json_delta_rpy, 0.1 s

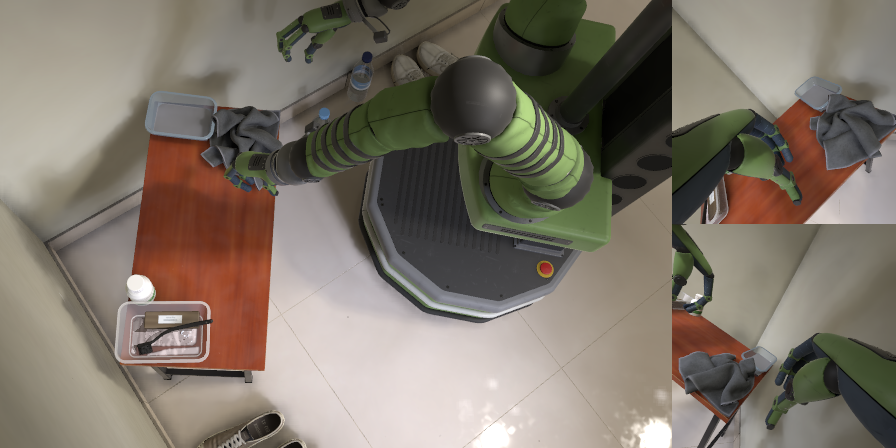R 553 -49 679, 36 20 -91, 86 31 41, 37, tips 15 11 147, 23 64 144, 6 64 144. L 573 265 668, -6 1 -100, -99 12 6, 36, tips 15 -12 146, 23 -63 144, 6 -63 144. Camera 477 773 1915, -5 -35 -94, -98 -17 12

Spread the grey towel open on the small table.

{"right": {"position": {"x": -3.2, "y": 6.7, "z": -8.9}, "rotation": {"roll": 0.7, "pitch": -2.1, "yaw": 1.8}, "grip": 0.29, "index": {"index_x": -0.5, "index_y": -3.1, "index_z": -0.5}, "middle": {"middle_x": 0.0, "middle_y": -1.4, "middle_z": -0.5}}, "left": {"position": {"x": -4.8, "y": -7.6, "z": -5.5}, "rotation": {"roll": 0.0, "pitch": 0.4, "yaw": -0.6}, "grip": 0.30, "index": {"index_x": 0.0, "index_y": 2.5, "index_z": -0.5}}}
